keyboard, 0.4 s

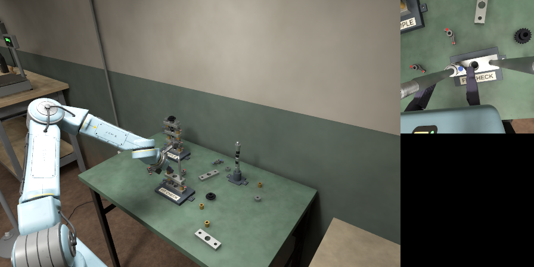R -159 652 916, 37 82 44, 76 0 -64, 58. Base. Camera 767, -2 47 88, 100 5 0

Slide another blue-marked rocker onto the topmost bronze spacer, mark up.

> d1 f1 z14
